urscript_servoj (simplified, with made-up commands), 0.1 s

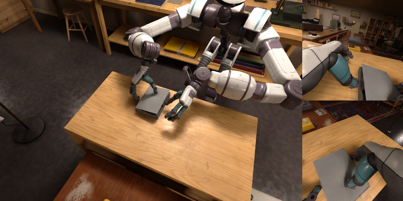R joints 103 41 -55 107 55 -96 104, 809 -121 906, 5 48 -87, 73 -61 -30, 90, tips 21 2 153, 30 113 155, 6 113 154. L joints 116 45 -86 119 16 -73 131, 833 47 923, 56 -50 -66, -79 -56 -24, 89, tips 21 -3 153, 30 -113 155, 6 -113 154. Torso joints 282. Base. Camera 1317 305 1685, -49 -38 -78, -60 80 -1
right: servoj([1.7969, 0.7076, -0.9518, 1.8713, 0.9530, -1.6831, 1.8103])
right: rq_move(61)
right: set_thumb([0.021, 0.002, 0.153])
right: set_index([0.030, 0.113, 0.155])
right: set_middle([0.006, 0.113, 0.154])
left: servoj([2.0171, 0.7786, -1.4931, 2.0804, 0.2857, -1.2656, 2.2939])
left: rq_move(64)
left: set_thumb([0.021, -0.003, 0.153])
left: set_index([0.030, -0.113, 0.155])
left: set_middle([0.006, -0.113, 0.154])
set_torso([0.282])
set_base([0.000, 0.000, 0.0000])

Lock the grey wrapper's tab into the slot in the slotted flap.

right: servoj([1.7999, 0.7079, -0.9586, 1.8788, 0.9380, -1.6865, 1.8116])
right: rq_move(62)
left: servoj([2.0229, 0.7731, -1.4900, 2.0771, 0.2928, -1.2688, 2.2906])
left: set_thumb([0.020, -0.003, 0.153])
set_base([0.000, 0.000, 0.0002])
